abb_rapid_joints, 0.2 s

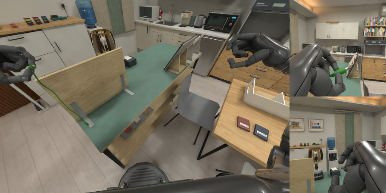R joints 14 53 37 118 103 -65 21, 384 -329 452, 38 79 -48, 78 0 62, 16, tips 17 25 107, 17 68 108, 7 43 74, -10 40 66, -21 39 60. L joints 16 52 34 122 110 -67 20, 354 283 452, 23 -84 -49, -78 14 -61, 0, tips 19 -35 106, 19 -57 108, 7 -45 62, -10 -44 56, -22 -42 50. Torso joints 373. Base. Head -6 47. Camera 70 -8 605, 68 -7 -73, -10 -100 0
T_ROB_R: MoveAbsJ [14.1,53.3,37.0,118.3,103.1,-64.7,20.7], vmax, fine, tool0;
T_ROB_R: g_MoveTo 15.7;
T_ROB_R: Set_thumb [16.8,25.1,106.9];
T_ROB_R: Set_index [17.0,68.4,107.9];
T_ROB_R: Set_middle [6.6,43.2,74.2];
T_ROB_R: Set_ring [-9.9,40.0,66.0];
T_ROB_R: Set_little [-21.1,39.5,59.6];
T_ROB_L: MoveAbsJ [16.2,52.5,34.0,121.6,110.2,-66.9,20.0], vmax, fine, tool0;
T_ROB_L: g_MoveTo 0.5;
T_ROB_L: Set_thumb [18.7,-35.4,105.6];
T_ROB_L: Set_index [18.5,-56.8,107.6];
T_ROB_L: Set_middle [6.7,-45.0,61.8];
T_ROB_L: Set_ring [-10.1,-43.5,55.6];
T_ROB_L: Set_little [-22.0,-42.2,50.3];
Set_torso [373.2];
Set_base [0.0,0.0,0.0];
Set_head [-5.6,47.0];

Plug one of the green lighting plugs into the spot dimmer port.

T_ROB_R: Set_index [17.3,68.9,107.7];
T_ROB_R: Set_middle [6.6,43.2,74.3];
T_ROB_R: Set_ring [-10.0,39.9,66.0];
T_ROB_R: Set_little [-21.7,39.5,58.9];
T_ROB_L: MoveAbsJ [16.4,52.5,33.6,121.4,110.1,-66.7,19.9], vmax, fine, tool0;
T_ROB_L: g_MoveTo 0.0;
T_ROB_L: Set_thumb [20.0,-46.8,99.6];
T_ROB_L: Set_index [20.6,-46.4,101.4];
T_ROB_L: Set_middle [6.6,-44.9,61.9];
T_ROB_L: Set_ring [-10.2,-43.6,55.7];
T_ROB_L: Set_little [-22.4,-42.2,50.0];
